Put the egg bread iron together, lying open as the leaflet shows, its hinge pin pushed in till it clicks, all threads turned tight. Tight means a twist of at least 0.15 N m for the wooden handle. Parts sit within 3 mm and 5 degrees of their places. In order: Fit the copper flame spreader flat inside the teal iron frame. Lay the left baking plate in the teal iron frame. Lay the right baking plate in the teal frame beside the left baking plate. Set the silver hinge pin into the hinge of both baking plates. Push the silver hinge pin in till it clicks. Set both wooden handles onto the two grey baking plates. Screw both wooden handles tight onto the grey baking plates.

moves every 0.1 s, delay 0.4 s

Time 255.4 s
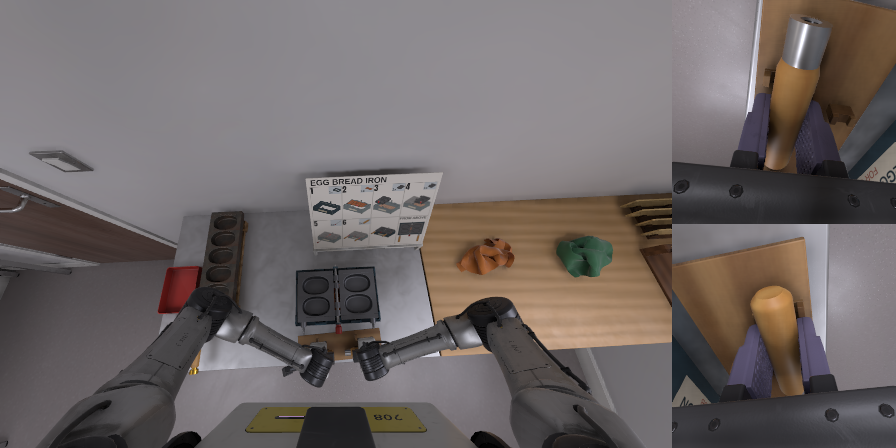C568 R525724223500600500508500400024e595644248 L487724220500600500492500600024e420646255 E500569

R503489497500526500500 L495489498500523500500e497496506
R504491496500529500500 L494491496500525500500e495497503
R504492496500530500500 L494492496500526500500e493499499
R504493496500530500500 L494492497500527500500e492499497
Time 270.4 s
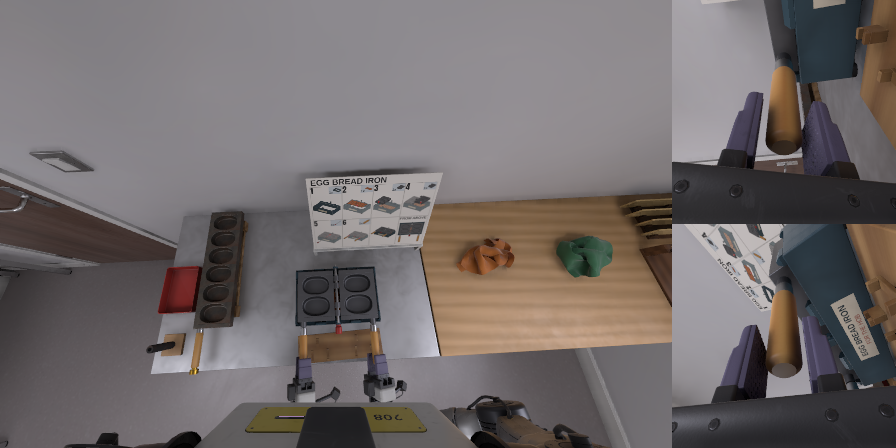C568 R532706223496500600459591498031e592651195 L474706221496500600465594498034e419647172 E500569

hold
R500500500500500492500 L500500500501500492500
R500500500501500482500e501501502 L500500500501500482500
R500500500502500468500 L500500500502500468500
R500500500502500456500 L500499500502500456500
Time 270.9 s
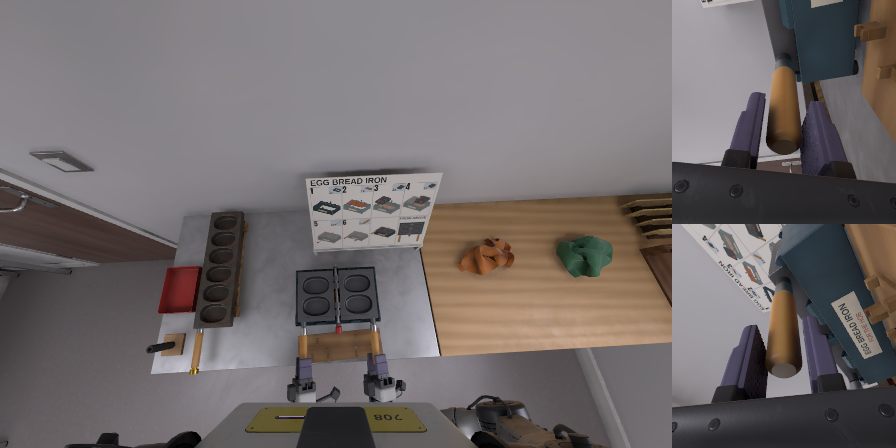C568 R532706224496500600458591498031e592651195 L474706221496500600464593498031e419647172 E500569

R500500499503500449500 L500500500502500448500
R500500499503499446500e500499499 L500500500503500445500
R500500500503500445500 L500500500503499445500
R500500501503500444500 L500500501503500445500
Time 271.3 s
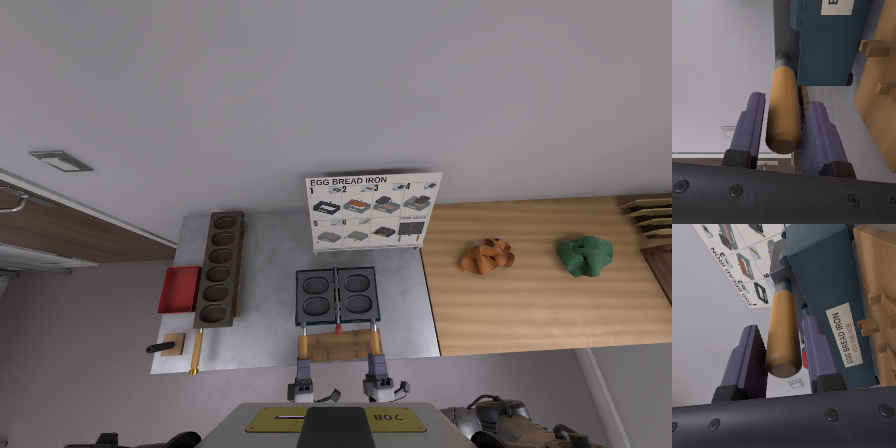C568 R532706224496500600483599499031e593651195 L474706221496500600490599500031e418647173 E500569

R500500500503500444500 L500500500503500444500
R500500500503500444500 L499500500503500444500e497504511
R500500500503500444500e500499498 L501500500503500444500
R500500500503500444500 L500500500503500444500
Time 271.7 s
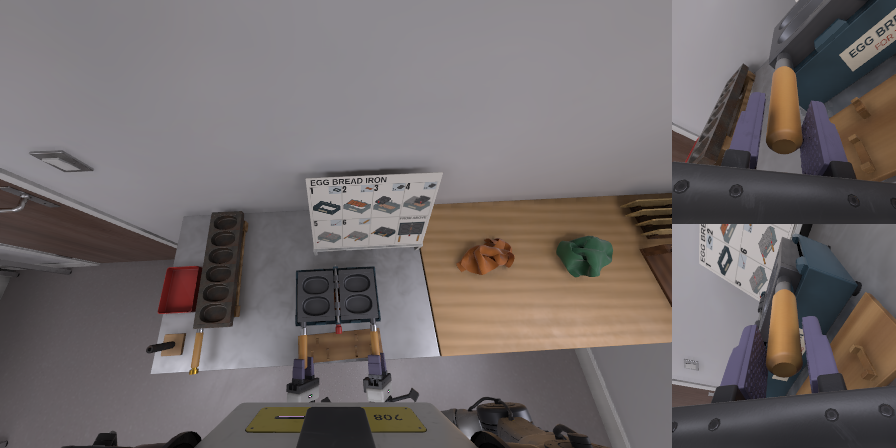C568 R532706224496500600558582503031e593651194 L474706221496500600563577503031e417649176 E500569

R500500500503500445500 L500500500503500445500
R500500499503500444500 L500500500503500444500
R500500500503500444500e501499497 L500500500503500444500
R500500500503500444500 L500500500503500444500
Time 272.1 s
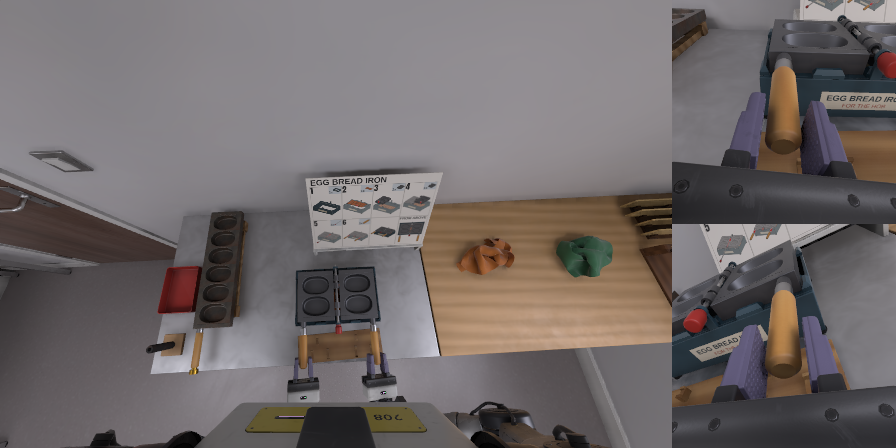C568 R532706224496500600599512504031e593651192 L474706221496500600600505504031e416650180 E500569

R500500500503500444500 L500500500503500444500
R500500499503500445500 L500500500502500445500
R500500500502500447500e501499497 L500500500502500447500
R500500501502500451487 L500500501503500451487
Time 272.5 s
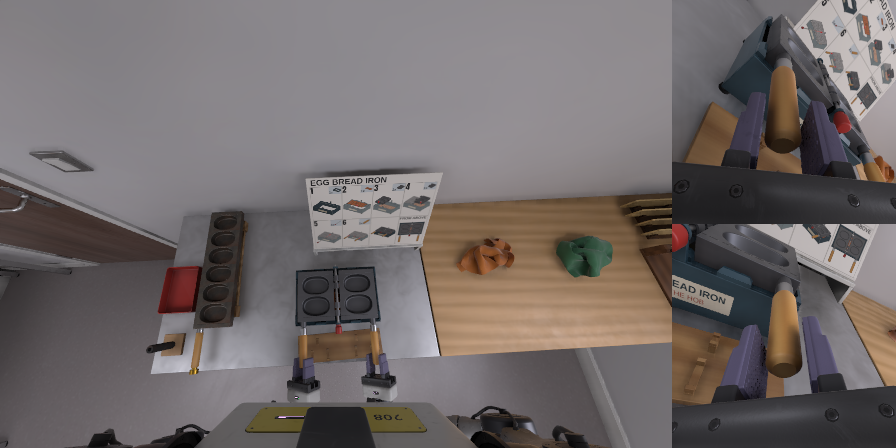C568 R532706223496500600576435503031e593650190 L474706221496500600571430503031e416651183 E500569

R500500500502500462500 L500500501502500462500
R500500499501500476500 L500500499501500476500
R500500500500500496500 L500500499500500496500
R500500500499499514500 L500500500499500514500
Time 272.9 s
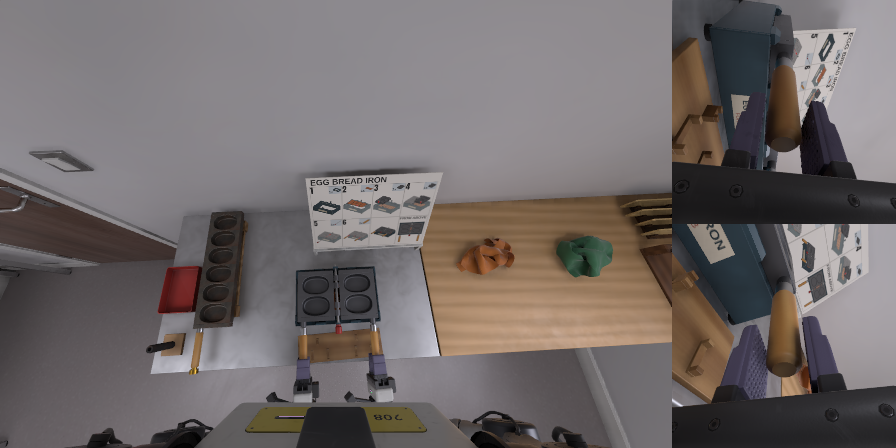C568 R532706223496500600504400500031e593649188 L474706221496500600498400500031e415651185 E500569

R500500500498500531500 L500500500498500531500e500500500
R500500500498500544500 L500500500498500544500
R500500500498500552500 L500500500497500551500
R500500500497500554500e500502508 L500500500497500554500
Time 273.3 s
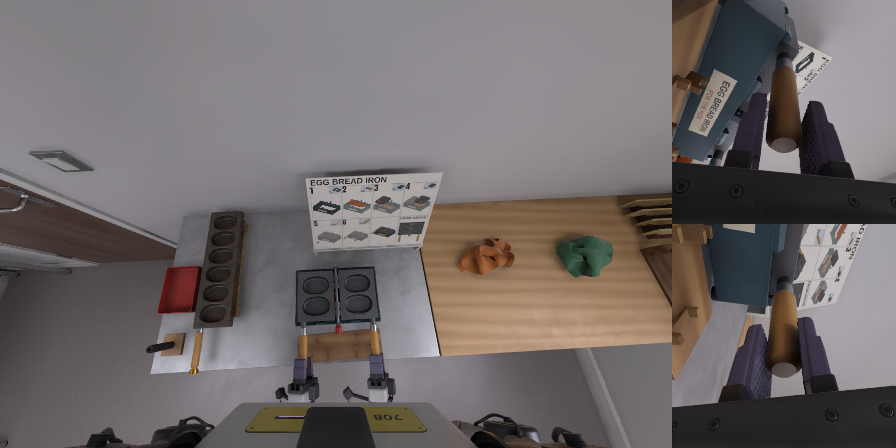C568 R532706223496500600469405499024e593649186 L474706221496500600463407498025e415652186 E500569

R500500500497500555500 L500500500497500556500
R500500500497500556500 L500499500497500556500
R500500500497500556500 L500499500497500556500
R500500500497500556500 L500500500497500556500e501499496
